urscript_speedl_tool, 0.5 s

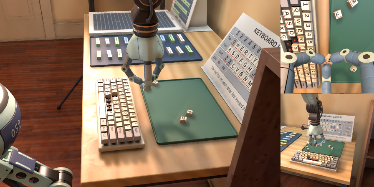R 18 408 661, 1 100 0, 94 0 -35, 14, tips 0 -14 131, 14 7 132, -14 6 132. Base. Camera 480, 1 55 84, 100 -1 0

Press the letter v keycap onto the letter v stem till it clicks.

speedl(in_tool([-0.062, -0.162, 0.026, -0.01, 0.00, 1.79]), a=5)
rq_move(255)
set_thumb([0.000, 0.000, 0.000])
set_index([0.000, 0.000, 0.000])
set_middle([0.000, 0.000, 0.000])
set_base([0.000, 0.000, 0.000])
